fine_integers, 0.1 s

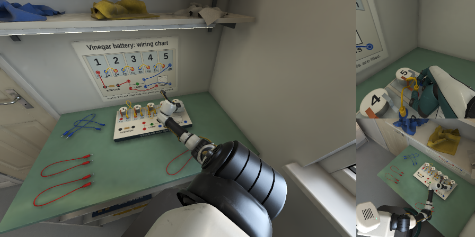R 492 -577 905, 52 -24 -82, -34 -94 6, 2, tips 18 34 106, 20 57 108, 6 45 63, -10 42 56, -22 41 51. Base. Head -50 45. Camera 52 -67 1483, 44 -54 -72, -77 -64 1
49205,-57742,90464,28128,-4648,8745,223,1769,3375,10642,1972,5702,10781,648,4495,6279,-991,4237,5598,-2200,4148,5085,0,0,0,-8813,7848

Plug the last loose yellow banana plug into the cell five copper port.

49172,-57758,89793,28131,-4647,8734,0,2169,5775,9042,2372,3502,9181,648,4495,6363,-991,4337,5598,-2193,4146,5173,8,-3,2,-8805,7848
